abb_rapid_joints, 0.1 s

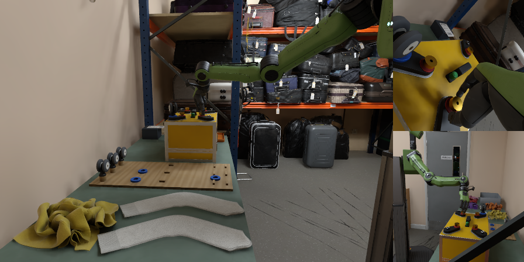R joints 33 47 51 -86 60, 438 -671 237, -20 0 -98, -2 -100 0, 19, tips 15 23 124, 15 70 125, 7 44 74, -10 40 66. Torso joints 890. Base. Camera 818 463 391, -29 -93 -20, -95 30 0
MoveAbsJ [33.3,47.1,50.6,-85.9,59.8], vmax, fine, tool0;
g_MoveTo 18.6;
Set_thumb [15.1,23.3,124.1];
Set_index [15.3,70.2,125.4];
Set_middle [6.6,43.7,74.4];
Set_ring [-9.8,40.3,65.9];
Set_torso [889.9];
Set_base [0.0,0.0,0.0];

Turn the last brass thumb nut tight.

MoveAbsJ [31.7,47.2,52.9,-84.3,52.5], vmax, fine, tool0;
g_MoveTo 18.8;
Set_thumb [15.3,23.2,124.1];
Set_index [15.3,70.3,125.3];
Set_ring [-9.7,40.2,66.0];
